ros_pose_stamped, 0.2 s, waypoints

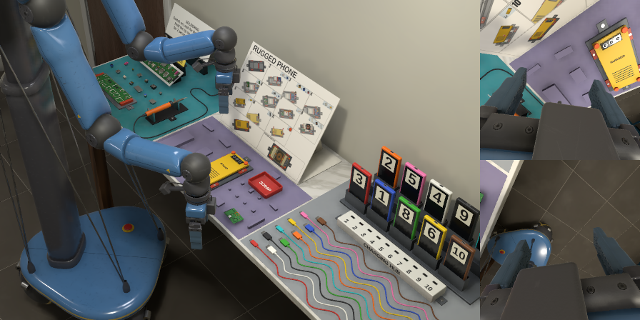R 487 -440 906, 0 0 -100, 0 -100 0, 94. L 495 77 971, 0 0 -100, 0 -100 0, 94. Base. Camera 735 -1700 2235, -8 76 -65, 99 11 0
right_pose: {position: {x: 0.4873, y: -0.4402, z: 0.9062}, orientation: {x: 1.000, y: 0.000, z: 0.001, w: 0.001}}
right_gripper: {position: 0.0940}
left_pose: {position: {x: 0.4949, y: 0.0770, z: 0.9708}, orientation: {x: 1.000, y: 0.000, z: 0.001, w: 0.001}}
left_gripper: {position: 0.0940}
base: {forward: 0.0000, left: 0.0000, turn_left: 0.000}

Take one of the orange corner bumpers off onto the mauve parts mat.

right_pose: {position: {x: 0.4889, y: -0.4413, z: 0.9044}, orientation: {x: 1.000, y: 0.000, z: 0.000, w: 0.000}}
left_pose: {position: {x: 0.4966, y: 0.0758, z: 0.9698}, orientation: {x: 1.000, y: 0.000, z: 0.000, w: 0.000}}
base: {forward: 0.0108, left: -0.0187, turn_left: 0.091}
